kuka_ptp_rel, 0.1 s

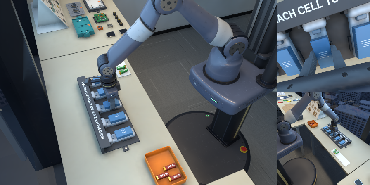R joints 22 58 77 0 45 -10, 531 -188 39, 0 0 -100, -21 -98 0, 34. Torso joints 529. Base. Camera 863 532 933, -38 -57 -73, -83 55 0

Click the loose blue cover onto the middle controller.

PTP_REL {A1 0.09, A2 0.22, A3 -0.20, A4 0.00, A5 0.00, A6 -0.06}
GRIP(47.0)
